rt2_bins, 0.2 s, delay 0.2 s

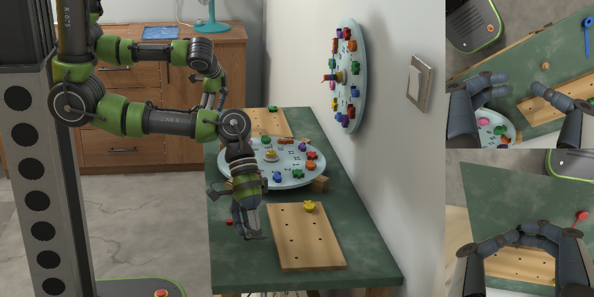R 390 -359 38, 2 -7 -100, -23 97 -7, 2, tips 0 -10 129, 12 11 131, -12 9 130. L 356 251 71, 4 5 -100, 53 84 6, 32, tips 0 25 129, 12 -24 131, -12 -24 131. Base. Camera 277 -1315 728, 6 89 -44, 100 -7 -1

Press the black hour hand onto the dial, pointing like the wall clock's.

0 139 161 139 128 126 126 255 128 129 127 128 128 128 128 128 128 124 162 123 128 128 144 190 128 128 128 128 128 128 128 128 128 128 128 128
